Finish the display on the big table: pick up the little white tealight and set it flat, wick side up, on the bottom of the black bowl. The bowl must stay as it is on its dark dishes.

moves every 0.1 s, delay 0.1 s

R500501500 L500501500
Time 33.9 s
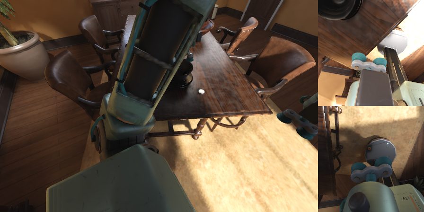C551 R584567290500600501548501412040e571502217 L530572378501600501547500412040e514495306

L505506501
L514515504
L524525507
L532533509
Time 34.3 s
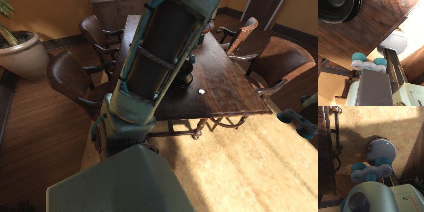C551 R584567290500600501548501412040e571502217 L535576379501600501547500412040e516497308

L535539510
L535540509
L533540509
L532541509
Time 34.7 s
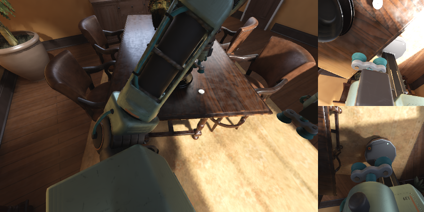C551 R584567290500600501548501412040e571502217 L550592383500600500547500412040e524505317

L530542508500500500500
L530544508
L527543507
L523543506
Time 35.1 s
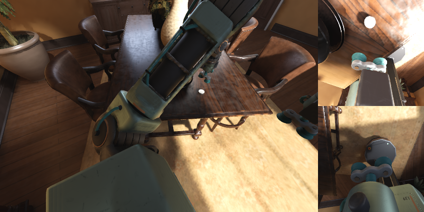C551 R584567290500600501548501412040e571502217 L563611387500600499547500412040e533518326

L518537505
L513532504
L508522502
L505514501
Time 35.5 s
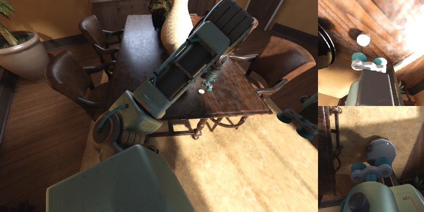C551 R584567290500600501548501412040e571502217 L570626389500600500547500412040e539530333

L502507500
hold
L500501500
hold
hold
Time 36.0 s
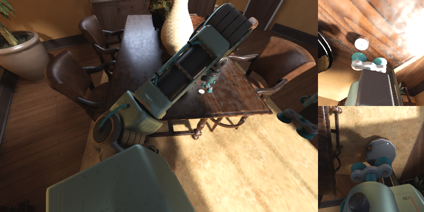C551 R584567290500600501548501412040e571502217 L572628389500600500547500412040e540533334

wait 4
L500510501500500500460
L501519503
L501522503
L501520502
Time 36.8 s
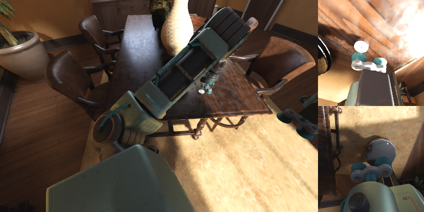C551 R584567290500600501548501412040e571502217 L572632390500600500547500412040e541536335

L500517500
L499513499
L500509499
L501506500
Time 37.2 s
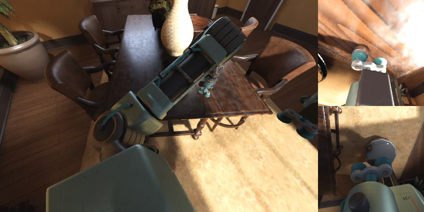C551 R584567290500600501548501412040e571502217 L572640390500600500547500412000e542541337

hold
hold
hold
hold
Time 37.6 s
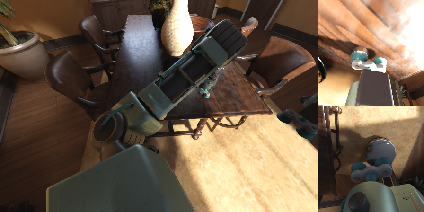C551 R584567290500600501548501412040e571502217 L572641391499600502547502412000e543542336

L499493500
L499483501
L497471502
L495461504
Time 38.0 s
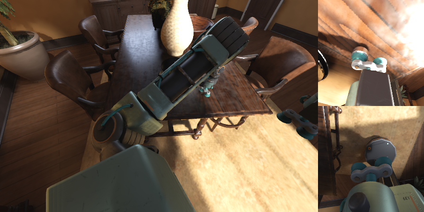C551 R584567290500600501548501412040e571502217 L572637391499600502547503412000e542539335

R499501499 L490456509
L485454514e478475505
L479458520
L474464525
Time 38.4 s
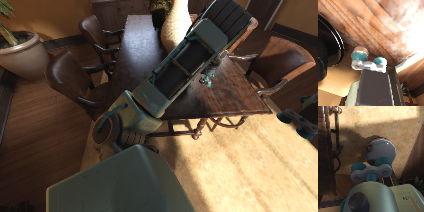C551 R584567290500600501548501412040e571502217 L567617395499600503547503412000e536528334

L468472530
L465482533
L462494536
L462506536
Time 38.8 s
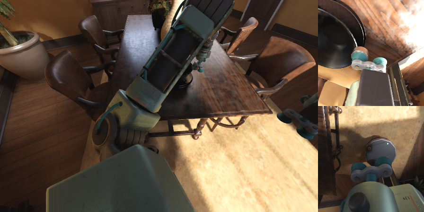C551 R584567290500600501548501412040e571502217 L554604408499600502547502412000e526523341

L464518534
L467528530
L475535523
L482538516
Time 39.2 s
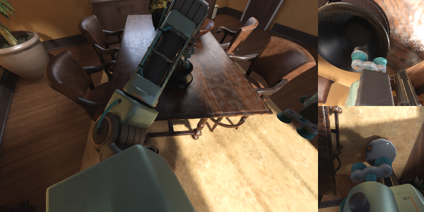C551 R584567290500600501548501412040e571502217 L538610423499600502547502412000e518530353

L489534509
L493529505
L497519502
L499513500
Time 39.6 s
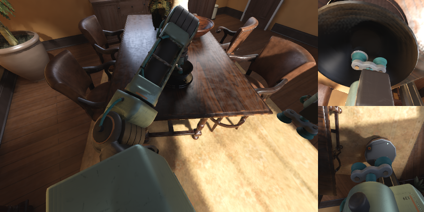C551 R584567290500600501548501412040e571502217 L533625428499600502547502412000e517540359

L499507499
L500502499497500498500
L500501499496500498500
L500501499496500498500
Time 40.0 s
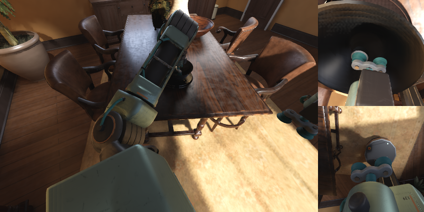C551 R584567290500600501548501412040e571502217 L532628428499600502547502412000e517542360

L500501499496500498500
L500501499
hold
L500501499497500498500
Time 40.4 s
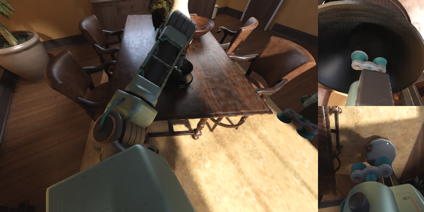C551 R584567290500600501548501412040e571502217 L532628428500600500547501412000e516543361

hold
L500504500
L501510502
L501514503
L500515502
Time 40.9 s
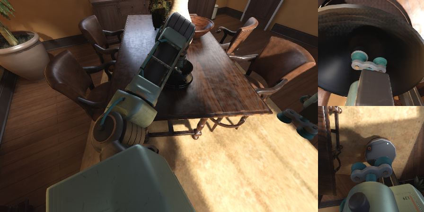C551 R584567290500600501548501412040e571502217 L533630429500600500547500412000e515544362

L500512500
L500510499
L500508499
L500505499
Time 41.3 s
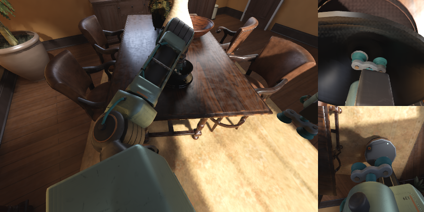C551 R584567290500600501548501412040e571502217 L533635430500600500547500412000e515548363

L500504499
hold
hold
hold
L499503499499500500530
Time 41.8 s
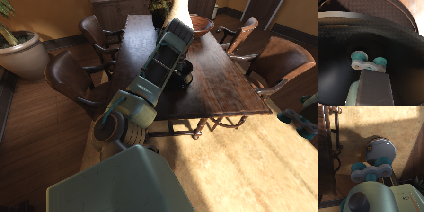C551 R584567290500600501548501412040e571502217 L533636430500600501547501412000e516549363

hold
hold
hold
hold
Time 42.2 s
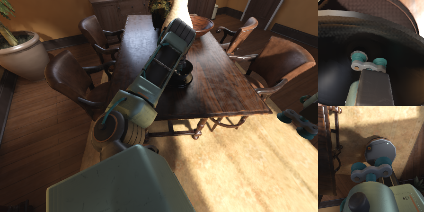C551 R584567290500600501548501412040e571502217 L533636429499600501547501412040e516548362

L500501500
hold
hold
L500498500
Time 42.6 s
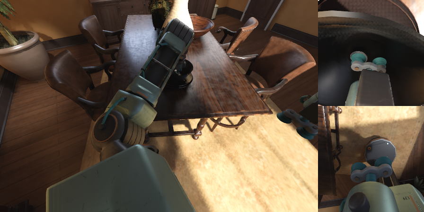C551 R584567290500600501548501412040e571502217 L533636429500600500547500412040e515549363

L500493500
L499485498
L499475497
L499465494
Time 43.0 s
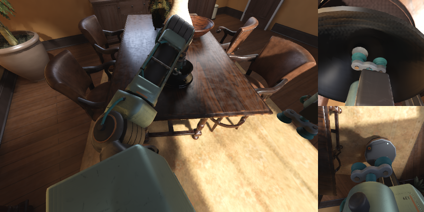C551 R584567290500600501548501412040e571502217 L532631429500600500547500412040e515546362

L497458491
L495455487
L494457483
L492458478
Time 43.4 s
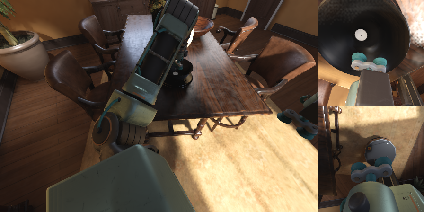C551 R584567290500600501548501412040e571502217 L531612424500600500547500412040e514532356

L490462473
L488468470e504467469
L487473468
L489481471
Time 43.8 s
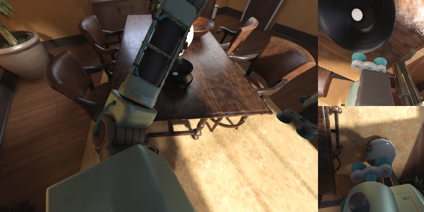C551 R584567290500600501548501412040e571503217 L526596412501600501547500412040e515517344

L491489477
L495495486
L498499494
hold
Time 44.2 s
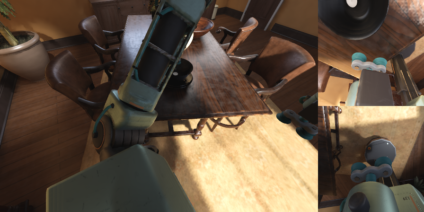C551 R584567290500600501548501412040e571502217 L523591404500600500547500412040e517510334

hold
hold
hold
hold
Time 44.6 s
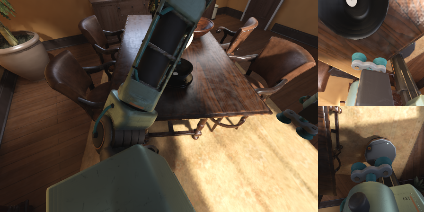C551 R584567290500600501548501412040e571502217 L522592404500600500547500412040e517510334

L500501500
hold
hold
hold
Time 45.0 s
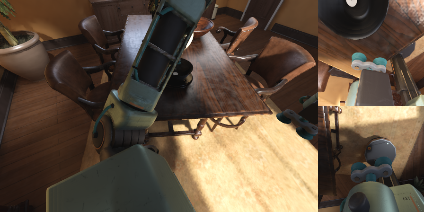C551 R584567290500600501548501412040e571502217 L522592404500600500547500412040e517510334

hold
hold
hold
hold
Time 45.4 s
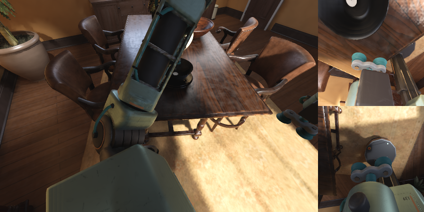C551 R584567290500600501548501412040e571502217 L522592404500600500547500412040e517510334

done
